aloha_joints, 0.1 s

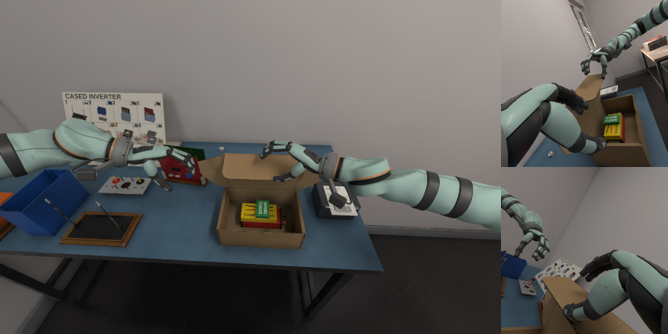R joints 69 65 -66 114 15 3 84, 496 -23 255, 14 76 -63, 51 50 71, 49, tips 12 9 104, 18 70 105, 4 71 105. L joints 80 89 -79 109 -31 46 115, 459 190 242, -14 -51 -85, -52 77 -37, 50, tips 13 -8 105, 18 -70 105, 4 -71 106. Torso joints 238. Base. Camera 151 5 569, 74 4 -67, 5 -100 -1
[1.405, 1.546, -1.379, 1.895, -0.548, 0.802, 2.004, 0.62, 0.013, -0.008, 0.105, 0.018, -0.070, 0.105, 0.004, -0.071, 0.106, 1.200, 1.129, -1.146, 1.989, 0.256, 0.044, 1.461, 0.61, 0.012, 0.009, 0.104, 0.018, 0.070, 0.105, 0.004, 0.071, 0.105, 0.238, 0.000, 0.000, 0.000]

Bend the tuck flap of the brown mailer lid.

[1.499, 1.495, -1.403, 1.796, -0.679, 0.978, 1.994, 0.62, 0.013, -0.008, 0.105, 0.018, -0.070, 0.105, 0.004, -0.071, 0.106, 1.602, 1.247, -1.532, 1.956, 0.245, 0.236, 1.561, 0.64, 0.011, 0.006, 0.104, 0.017, 0.071, 0.105, 0.004, 0.071, 0.105, 0.238, 0.000, 0.000, 0.000]
